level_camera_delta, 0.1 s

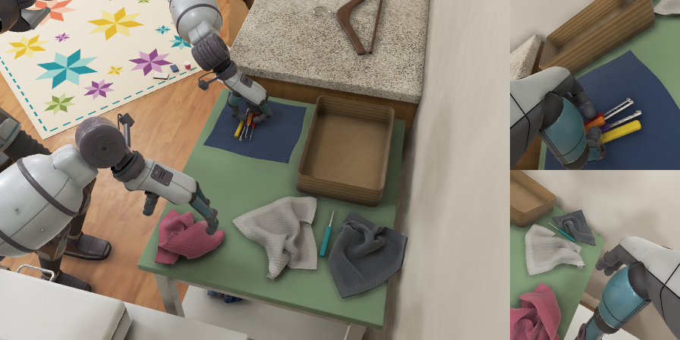R -166 871 619, 0 100 0, 97 0 -23, 119, tips 21 -14 152, 30 130 154, 6 130 155. L -20 1064 1114, -1 100 0, -98 0 18, 8, tips 24 -38 133, 26 -78 136, 9 -55 92. Camera 1079, 0 76 65, 100 1 0

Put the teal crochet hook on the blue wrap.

R500500500 L500481499500500500501t500500500i500500500m500500500
